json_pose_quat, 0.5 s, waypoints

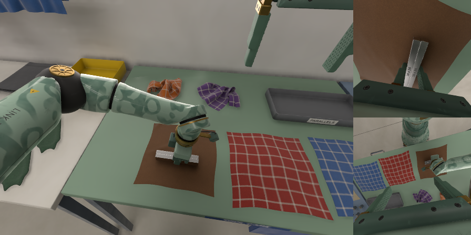R 393 -129 1279, 0 0 -100, 0 100 0, 110. L 417 46 885, 1 17 -98, -100 1 0, 28. Base. Head 8 48. Camera 132 11 1410, 66 9 -74, 14 -99 0
{"right": {"position": [0.393, -0.129, 1.279], "rotation": [0.002, 0.000, 1.000, -0.002], "gripper": 0.110}, "left": {"position": [0.417, 0.046, 0.885], "rotation": [0.063, -0.700, 0.709, 0.060], "gripper": 0.028}, "base": [0.000, 0.000, 0.000], "head": [0.140, 0.838]}

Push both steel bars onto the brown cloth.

{"right": {"position": [0.392, -0.129, 1.279]}, "left": {"position": [0.416, 0.046, 0.883], "rotation": [0.064, -0.700, 0.709, 0.061], "gripper": 0.043}}
